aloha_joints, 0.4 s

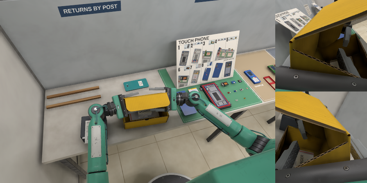R joints 15 15 -35 98 -85 40 -103, 542 72 959, 26 97 -3, 81 -20 56, 92. L joints 12 22 -9 91 -70 77 -115, 552 141 957, 8 -100 -2, -82 -6 -57, 65. Torso joints 720. Base. Camera 133 290 1642, 56 -19 -81, -27 -96 4
[0.209, 0.375, -0.151, 1.590, -1.228, 1.344, -2.002, 0.59, 0.268, 0.263, -0.611, 1.715, -1.492, 0.706, -1.805, 0.83, 0.720, 0.000, 0.000, 0.000]

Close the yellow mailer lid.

[0.208, 0.373, -0.152, 1.586, -1.228, 1.344, -2.002, 0.58, 0.190, 0.411, -0.534, 1.842, -1.413, 0.741, -1.716, 0.83, 0.720, 0.000, 0.000, 0.000]
